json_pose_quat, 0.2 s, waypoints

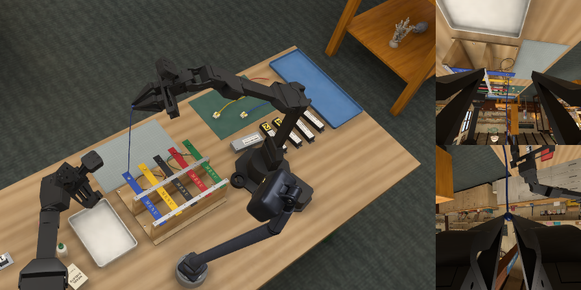R 329 -70 1290, 52 74 -42, -82 57 -1, 11. L 352 71 991, -7 -58 -81, 99 -12 1, 66. Camera -257 546 2343, 27 -52 -81, -76 -63 15
{"right": {"position": [0.329, -0.070, 1.290], "rotation": [0.478, -0.393, 0.747, 0.245], "gripper": 0.011}, "left": {"position": [0.352, 0.071, 0.991], "rotation": [0.203, 0.715, 0.630, -0.227], "gripper": 0.066}}

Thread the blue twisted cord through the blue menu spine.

{"right": {"position": [0.326, -0.070, 1.289], "rotation": [0.477, -0.392, 0.747, 0.245], "gripper": 0.009}, "left": {"rotation": [0.203, 0.715, 0.629, -0.227]}}
